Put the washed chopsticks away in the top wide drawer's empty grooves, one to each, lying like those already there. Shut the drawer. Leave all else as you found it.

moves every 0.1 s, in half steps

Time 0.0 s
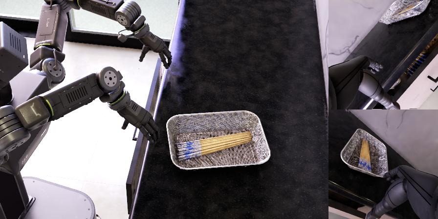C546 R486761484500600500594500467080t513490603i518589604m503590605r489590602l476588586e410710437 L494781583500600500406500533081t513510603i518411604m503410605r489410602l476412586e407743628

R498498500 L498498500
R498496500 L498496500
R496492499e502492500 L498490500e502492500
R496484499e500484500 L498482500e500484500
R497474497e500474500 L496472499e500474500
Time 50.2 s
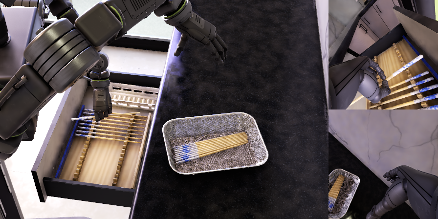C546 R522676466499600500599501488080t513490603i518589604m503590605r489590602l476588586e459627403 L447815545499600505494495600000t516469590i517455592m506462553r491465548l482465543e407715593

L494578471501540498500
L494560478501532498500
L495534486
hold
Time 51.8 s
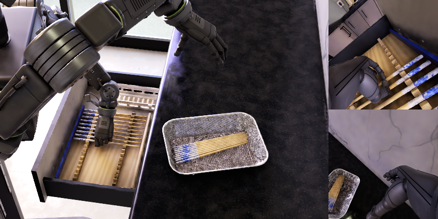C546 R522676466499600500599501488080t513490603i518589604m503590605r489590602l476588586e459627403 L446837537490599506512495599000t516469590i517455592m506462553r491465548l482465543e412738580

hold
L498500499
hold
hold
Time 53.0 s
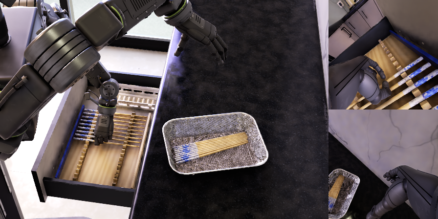C546 R522676466499600500599501488080t513490603i518589604m503590605r489590602l476588586e459627403 L446833538491599507512495599003t516472590i516452592m506462553r491465548l482465543e411736581

L522430491501496498500t499501500i499496499m500500505r500501505l500502505
L542412477501490496500m500500505r500501505
L558396466500488493500m500500505l500501502
L569384457502484491500m500501504r500500502l500500501
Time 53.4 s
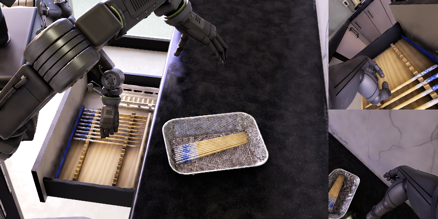C546 R522676466499600500599501488080t513490603i518589604m503590605r489590602l476588586e459627403 L454818534493600507506493600005t515473590i516448591m506463560r491466553l482467548e412729586

L572380454502484491500r500500502l501500501
L575380453503484490500m500500502
L576382452503484490500r500500502l501500501
L578386449502484491500l500500501
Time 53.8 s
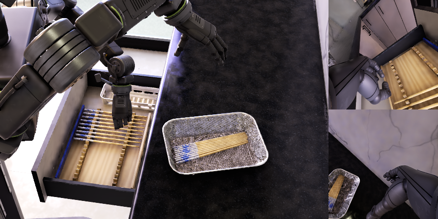C546 R522676466499600500599501488080t513490603i518589604m503590605r489590602l476588586e459627403 L467798526498600509496491600005t515473590i515448591m506463562r492466555l482467549e416724589

L585392446502484491500l500500501
L591402441502484491500l500500501
L598412439503484490500
L603426435503484490500
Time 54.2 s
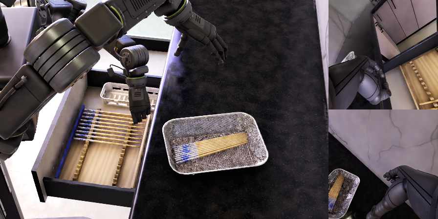C546 R522676466499600500599501488080t513490603i518589604m503590605r489590602l476588586e459627403 L483782517503599510487490599005t515473590i515448591m506463563r492466555l482467550e425727585

L610438433503486490500
L615456429504486491500
L618470426504486491500
L622484424504484491500
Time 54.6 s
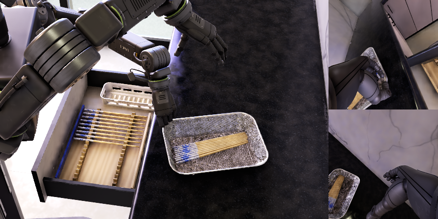C546 R522676466499600500599501488080t513490603i518589604m503590605r489590602l476588586e459626403 L503775505506599513478489597005t515473590i515448591m506463563r492466555l482467550e441734574

L623490422504484491500i499500500e599514407
L623496422504486491500
L622500424503486490500
L609520431503488490500
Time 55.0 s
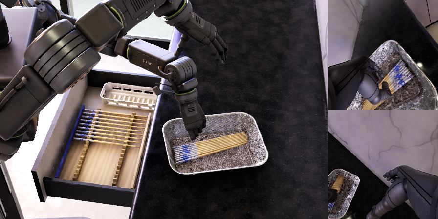C546 R522676466499600500599501488080t513490603i518589604m503590605r489590602l476588586e459627403 L525774492509598515469488594005t515473590i515448591m506463563r492466555l482467550e457736557

L590544443504490491500
L560562463
L534568478502496494500
L514550491
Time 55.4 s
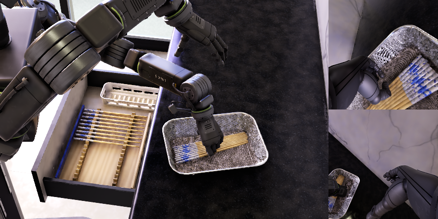C546 R522676466499600500599501488080t513490603i518589604m503590605r489590602l476588586e459627403 L535783485511598518465487593005t515473590i515448591m506463563r492466555l482467550e464736544

hold
hold
L496502502500500500500
hold
L497500500
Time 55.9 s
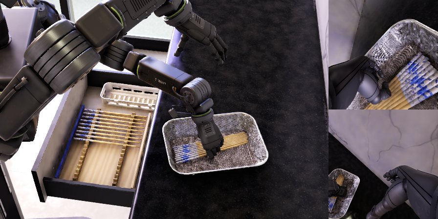C546 R522676466499600500599501488080t513490603i518589604m503590605r489590602l476588586e459627403 L536786485512598518465488593005t515473590i515448591m506463563r492466555l482467550e464737543

L498502499t500503500i500497500
L504512488498502499500t499509501i499491500
L508522479497502498500t499511501i499489500
L506524479t499509501
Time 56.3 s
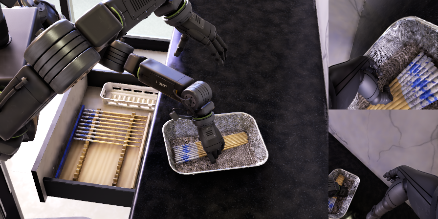C546 R522676466499600500599501488080t513490603i518589604m503590605r489590602l476588586e459627403 L537788483512598516465489593018t514482591i514439592m506463563r492466555l482467550e464738541

L503520490t499505500
L498514496500500500500t500502499
L498512499
L497510500
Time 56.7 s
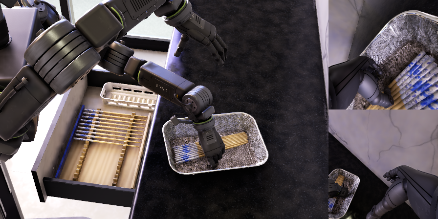C546 R522676466499600500599501488080t513490603i518589604m503590605r489590602l476588586e459627403 L537791482512598516465489593022t514485590i514437591m506463563r492466555l482467550e464738539

L497510500
hold
hold
Lt500500501
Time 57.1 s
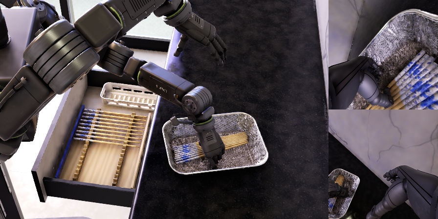C546 R521676466499600500599501488080t513490603i518589604m503590605r489590602l476588586e459627403 L537791482513598516465489593022t513484590i514438591m506463563r492466555l482467550e464738539

hold
hold
Lt500501502i499498502
Lt501499501i500501501
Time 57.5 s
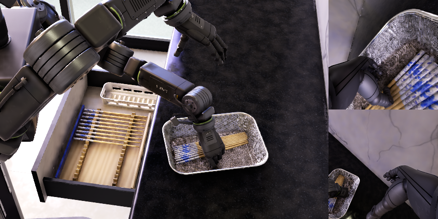C546 R521676466499600500599501488080t513490603i518589604m503590605r489590602l476588586e459627403 L537791482512598516465489593021t513484590i514438591m506463563r492466555l482467550e465738539

Lt501493501i501507501
L497508500t501491501
Lt500498500i500502500m500500499r500500499l500500499
Lt500497499i500502499m500500497r500500497l500500498
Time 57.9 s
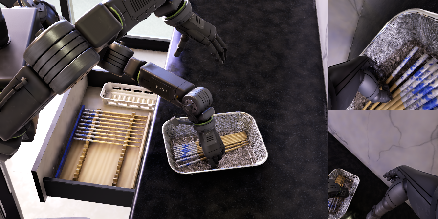C546 R522676466499600500599501488080t513490603i518589604m503590605r489590602l476588586e459627403 L537791482512598516465489593011t514477590i515444590m506463562r492466555l482467549e465739538

L497506500i500502499l501500498
L497504498502500501500t501498500i500502500m500500497l501500498
L497504498504500505500t501498500i500502501m500500497r500500498l501499498
L497502498503500510500t501498500i500502501r500500498l500500498
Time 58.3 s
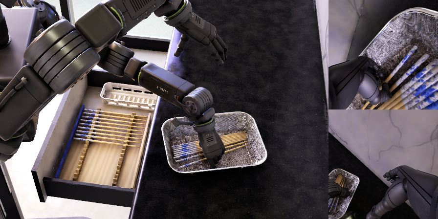C546 R522676466499600500599501488080t513490603i518589604m503590605r489590602l476588586e459627403 L537792482511598517465488593008t514475589i515447589m506463558r492466552l483467547e465738538

L496502499491500516500t501497500i500502501m500500497r500500498l500500498
L497500500477498518500r500500498l500500498
L499500502475498514500t500497499i500501501m500500497r500500498
Li500502501r500499498l500499498
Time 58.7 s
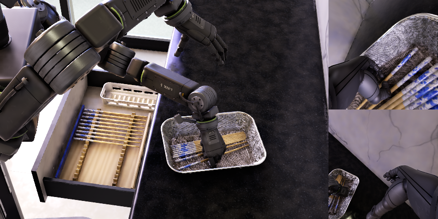C546 R522676466499600500599501488080t513490603i518589604m503590605r489590602l476588586e459627403 L537792481502600506466495594003t515472589i515449590m506463555r492466550l482467545e466738537

Lt500498499i500502500m500499498
L497498500t500498500i500502500r500499499l500499499
Lt500503502i500498501m500502507r500501504l500501503
Lt500504503r500501503l500501506
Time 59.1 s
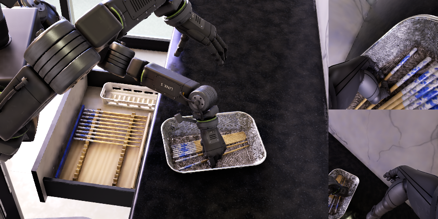C546 R522676466499600500599501488080t513490603i518589604m503590605r489590602l476588586e459627403 L537792481502600505466496594002t515471589i515450590m506464557r492466550l482466545e465738537

Lm500501507
Lt500503502m500499503r500500502
L497500500497496500500t500494501i500504501r500500504
L496502499493488502500t500494500
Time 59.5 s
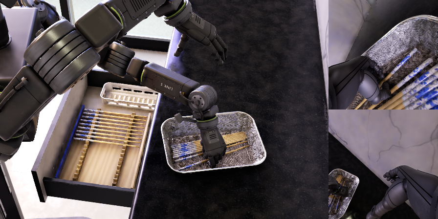C546 R522676466499600500599501488080t513490603i518589604m503590605r489590602l476588586e459627403 L537792481501600504465496593002t515471591i515450592m506464562r492467554l482467549e465738537

L496504499490486503500t500494499i500504500
Lt500496499i500505500
L497504500496496502500t500502500i500503500
L497504500497498500500t501500499i500502499r500500499
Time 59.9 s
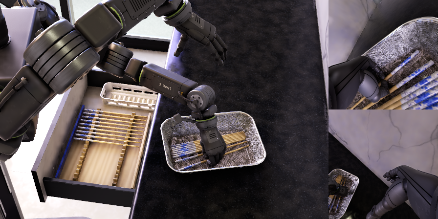C546 R521676466499600500599501488080t513490603i518589604m503590605r489590602l476588586e459627403 L536792481500600501460499591000t514469591i516454592m506464562r492466556l482467550e464739537

L498500499t501497498i500503498m500500498r500500498l501500498
L497494500m500500497r500500497
L497482500t501496498
L497470500t501495498i501504498m500500497r500500498l500500498
